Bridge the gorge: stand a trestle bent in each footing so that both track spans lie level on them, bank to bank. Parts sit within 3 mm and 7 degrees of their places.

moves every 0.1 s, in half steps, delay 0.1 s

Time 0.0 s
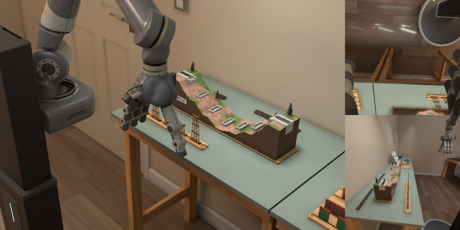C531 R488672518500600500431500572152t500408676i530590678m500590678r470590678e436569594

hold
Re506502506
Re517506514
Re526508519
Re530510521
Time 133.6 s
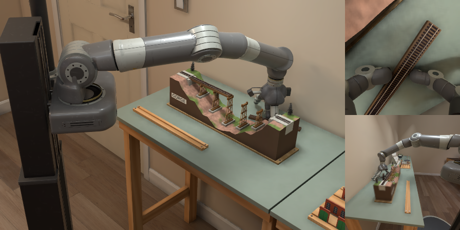C531 R595756667499600506496494600024t500472657i530620661m500519658r470616664e522649608

Rt500505499i500492506m500495499r500495504
Ri500492506r500496503
Rt500504500i500492505m500496500r500494504
Rt500504499i500492505m500495499r500497502
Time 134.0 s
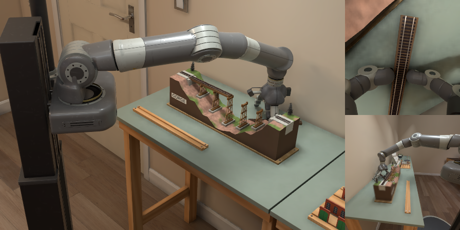C531 R595756667499600506496494600017t500476656i530612667m500516658r470611668e522649608

R500500500t500505499i500492505
R502496501i500492505m500494498r500499501
R504490505
R506486506t500505499i500496502m500493498
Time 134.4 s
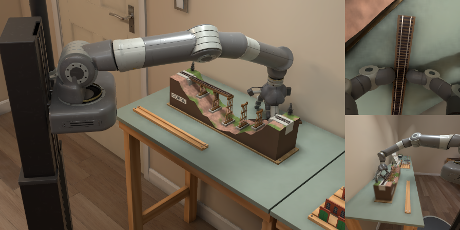C531 R595756667499600506496494600015t500477657i530602673m500516659r470607671e522649609

R504484505m500493497r500501499
R502480501i500499500m500492497
R500470500t500506498i500498500r500501499
R500446500i500498501r500497501
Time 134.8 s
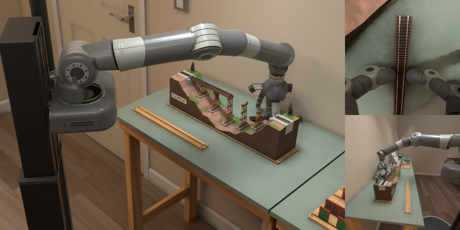C531 R596752668499600506496494600014t500478658i530599675m500515660r470607671e522646609

R500424500i500496501m500492496r500496502e495460488
R498410499500508500500r500495503
R496406495500520500500r500494503
R486406488499534502500
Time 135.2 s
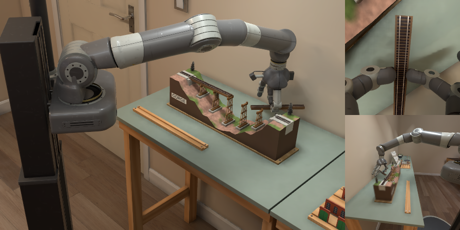C531 R596734668500600506500494600014t500478658i530594676m500516660r470603673e520634606

R472412476498544504500
R454426463498548504500m500491495r500497501
R442440452499550502500r500497501
R435450448501550503500e459420438
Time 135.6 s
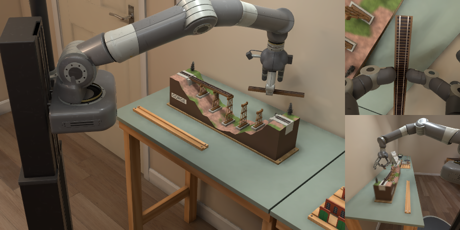C531 R590718663501600505529495596014t500478658i530594676m500516660r470598675e515620600

R433456447500548504500e456428444
R433468443500546504500
R435482448500542504500
R452516462500528504500
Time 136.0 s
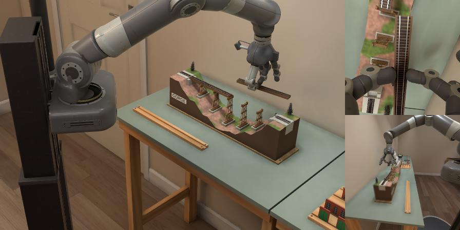C531 R573708650502600505566495575014t500478658i530594676m500516660r470595676e502599586

R473548478499512502500
R491552491
R498536499
R498516499
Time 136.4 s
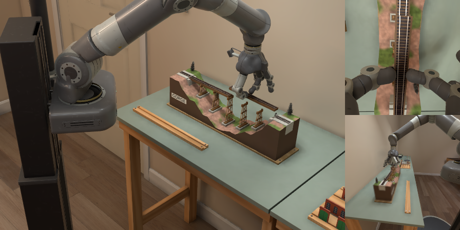C531 R568716646502600504572496569014t500478658i530594676m500516660r470595676e502600584

hold
hold
hold
R500504500502500501500
R500510500503500504500
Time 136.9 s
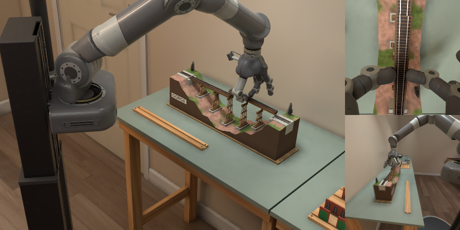C531 R568718645502600504572496569014t500478658i530594676m500516660r470595676e503600584

R501512498
R501510498
R500508500
R500508500
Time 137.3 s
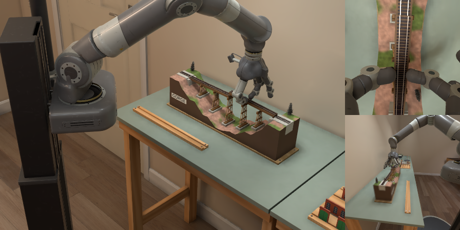C531 R568720645500600505572496569014t500478658i530594676m500516660r470595676e504603584

R504506497
R505504496
R502504496499500497500
R501506498497500496500
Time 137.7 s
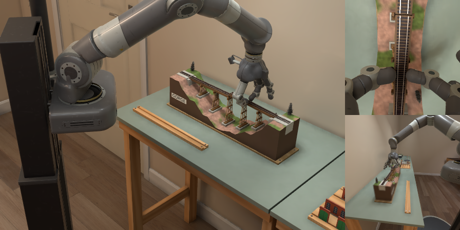C531 R568722645500600505572496569014t500478658i530594676m500516660r470595676e504603584

R500508500496500495500
R500508500496500495500
R500506500
hold
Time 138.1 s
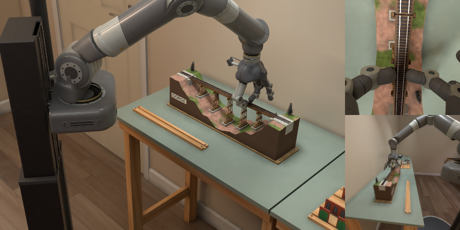C531 R568723645503600503572496569014t500478658i530594676m500516660r470595676e504602586

hold
Rt500504498m500493497r500499500
Rt500501499m500498499r500499500
Rt500499500m500501500r500501500
Rt500498500m500502500r500501500
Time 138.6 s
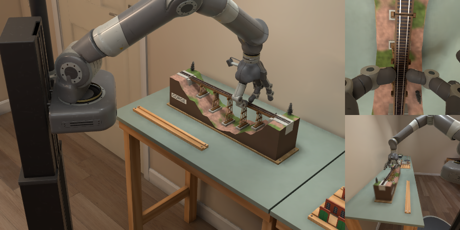C531 R568723645503600503572496569014t500478658i530594676m500516660r470594676e504602586

Rt500496500m500504500
Rt500495500m500505500
Rt500492500i500514493m500510500r500514492
R498500499t500495500i500520489r500519489
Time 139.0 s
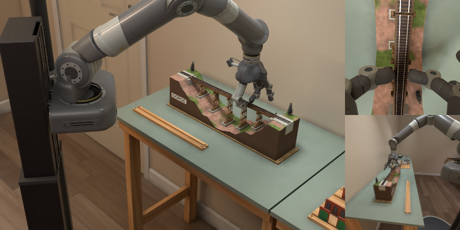C531 R568723645503600503572496569022t500474658i530595676m500520660r470596676e504603586

Rr500523486
Ri500517488m500503500r500517488
Rr500510492
Ri500509493r500505495
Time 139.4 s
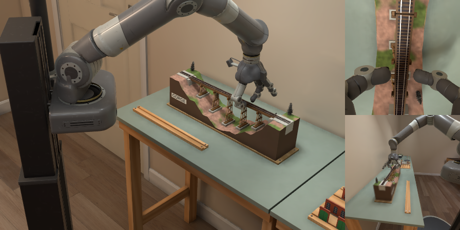C531 R568724645503600503572496569034t500470658i530617663m500527660r470620661e504602586

Ri500505496r500503497
hold
hold
R500478500t500493501i500501499m500508502e496496495
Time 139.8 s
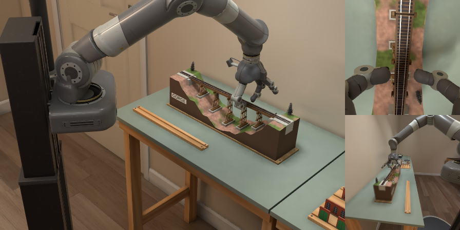C531 R568724645503600503572496569034t500470658i530624658m500527660r470624657e504602586

R498454499t500490508m500517515e486482492
R490424497t500483516m500512514e469462494
R478402499m500509511e454448493
R455396494t500492509m500504505e438438489
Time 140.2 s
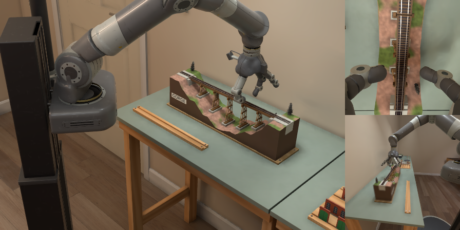C531 R567711645504600503572495569061t500458669i530624657m500542673r470624657e497595584

R437402490e426432489
R429420488499500502500t500499501e425438491
R432438490t500501499e430450494
R448460494e447466496
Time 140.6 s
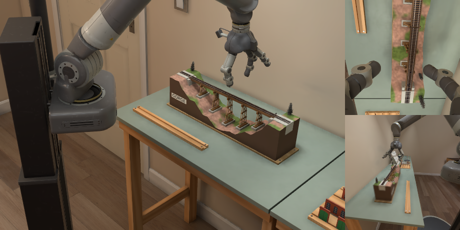C531 R555693643504600503572495569071t500451675i530624657m500546677r470624657e484583582

R466474495
R483488498
hold
hold
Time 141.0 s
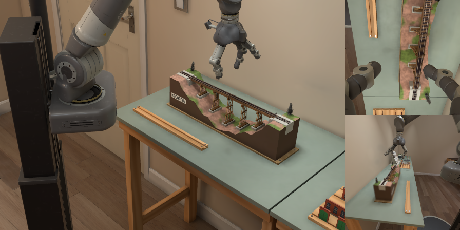C531 R547686642504600502572496569070t500452675i530624657m500546677r470624657e475577581

hold
hold
hold
hold
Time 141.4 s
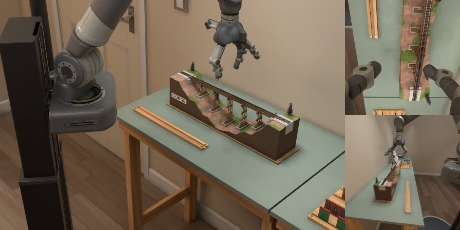C531 R547686642503600502572496569070t500452675i530624657m500546677r470624657e476578581

hold
hold
hold
hold
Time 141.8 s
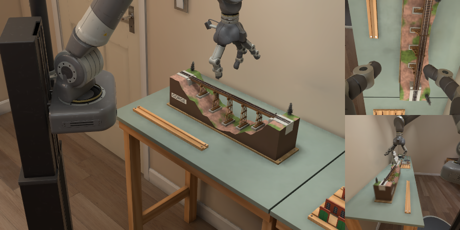C531 R547686642503600502572496569070t500452675i530624657m500546677r470624657e476578581

hold
hold
hold
hold
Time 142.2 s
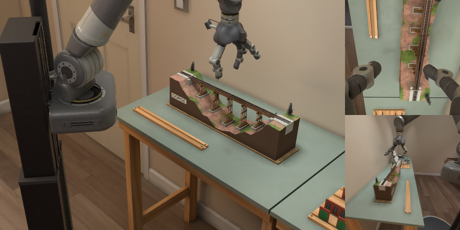C531 R547686642503600502572496569070t500452675i530624657m500546677r470624657e476578581

done
